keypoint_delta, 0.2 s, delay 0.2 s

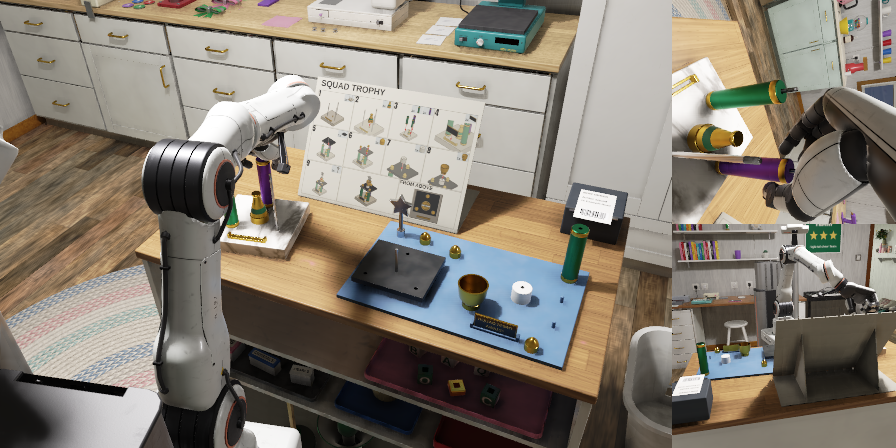R -209 719 1218, 12 81 58, -98 1 19, 26, tips 21 33 176, 22 100 178, 9 61 105, -14 58 92, -31 56 84. Base. Camera 1650, -3 59 80, 100 5 0

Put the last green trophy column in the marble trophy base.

R504454498510500498491500502t500493500i500506500m500500501r500500502l501500500 B500500500
